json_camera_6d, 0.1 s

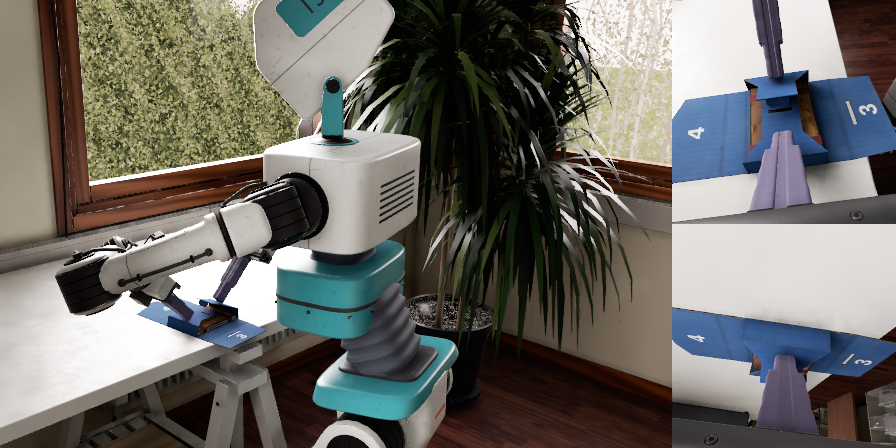R -273 169 1721, -44 81 -37, 81 18 -56, 0. L -337 200 1640, 40 53 75, 81 18 -56, 0. Base. Camera 695, 2 -96 -28
{"right": {"position": [-0.273, 0.169, 1.721], "rotation": [0.389, 0.550, 0.739, 0.807, 0.183, -0.561], "gripper": 0.000}, "left": {"position": [-0.337, 0.200, 1.640], "rotation": [0.433, -0.827, 0.358, 0.808, 0.180, -0.560], "gripper": 0.000}, "base": [0.000, 0.000, 0.000]}

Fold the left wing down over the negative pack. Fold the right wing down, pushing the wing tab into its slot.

{"right": {"position": [-0.273, 0.170, 1.721], "rotation": [0.389, 0.550, 0.739, 0.807, 0.182, -0.561], "gripper": 0.000}, "left": {"position": [-0.338, 0.201, 1.639], "rotation": [0.432, -0.827, 0.360, 0.809, 0.179, -0.560], "gripper": 0.000}, "base": [0.000, 0.000, 0.000]}
